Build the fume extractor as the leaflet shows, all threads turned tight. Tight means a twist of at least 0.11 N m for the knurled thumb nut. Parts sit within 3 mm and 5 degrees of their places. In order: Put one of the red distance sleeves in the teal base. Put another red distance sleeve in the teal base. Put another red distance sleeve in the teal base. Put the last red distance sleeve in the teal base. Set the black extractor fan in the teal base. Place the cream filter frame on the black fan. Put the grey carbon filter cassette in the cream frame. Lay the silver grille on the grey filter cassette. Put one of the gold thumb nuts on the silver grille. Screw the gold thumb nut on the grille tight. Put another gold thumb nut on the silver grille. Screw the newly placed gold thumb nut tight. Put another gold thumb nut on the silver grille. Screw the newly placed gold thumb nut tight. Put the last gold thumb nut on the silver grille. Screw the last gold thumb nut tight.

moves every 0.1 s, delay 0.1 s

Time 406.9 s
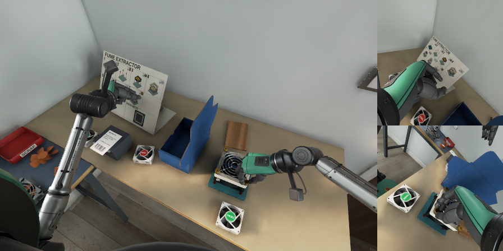C548 R547648319499600502408498539008t511533625i524557626m506554623r490540566l479539559e606578240 L452602377557564552567500426007t515469624i515437625m507456575r490460566l479461560e426604257 E515548

R504518497497532500500t509509498m500510508
R505518497497533500500t508508498
R505519496497533500500m499511507
R505519496497524500500
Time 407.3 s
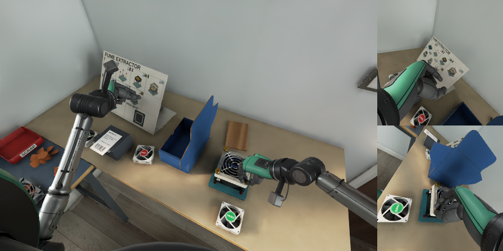C548 R546647319499600502433498575003t515537624i524556625m506555624r490540566l479539559e607580233 L452602377557564552567500426007t515469624i515437625m507456575r490460566l479461560e426603257 E515548

R505519496497512500500m499511507
R506519496
Rm500511507
Rt498502499m501512508
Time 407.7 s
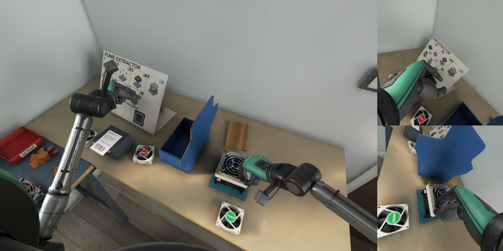C548 R546647319498600503450497587000t521540624i524556625m506555624r490540566l479539559e606583229 L452602377557564552567500426007t515469624i515437625m507456575r490460566l479461560e426603257 E515548

Rt497501499m501513508
Rt495500500
Rt494500500m501514508
Rt493499500m501515508
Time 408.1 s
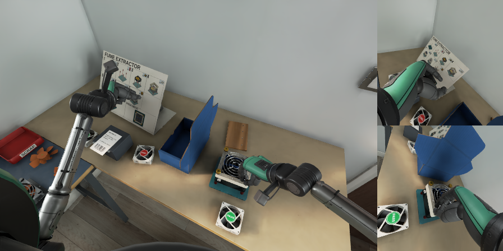C548 R546648319499600503450497587000t521540624i524556625m506554624r490540566l479539559e606583229 L452602377557564552567500426007t515469624i515437625m507456575r490460566l479461560e426603257 E515548

Rt492499500
Rt490498500m501516508
Rt489498500
R504515495t488497500
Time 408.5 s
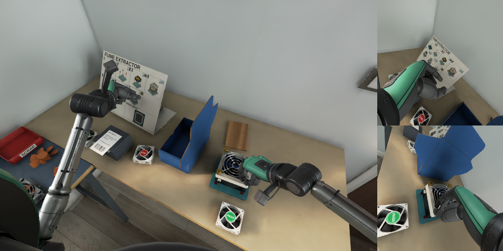C548 R547648319499600503450497587000t521540624i524556625m506554624r490540566l479539559e605583229 L452602377557564552567500426007t515469624i515437625m507456575r490460566l479461560e426603257 E515548

R504510494t487497500m502517508
R504504494t486497500m502517508
R503500495t488498499
R501496497t502500500
